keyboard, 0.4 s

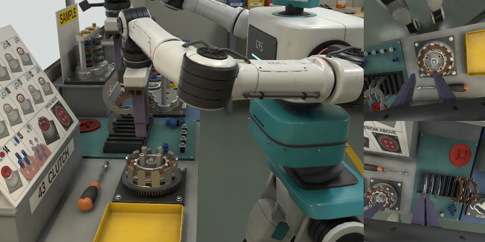R -166 325 1147, 1 100 3, 5 -3 100, 1. L -96 397 966, 1 98 19, -5 19 -98, 47. Base. Camera 549, 0 37 93, 100 0 0

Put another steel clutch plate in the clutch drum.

R> d3 r32 s11 k12 j1 x1 L> a28 r32 w33 i15 l1
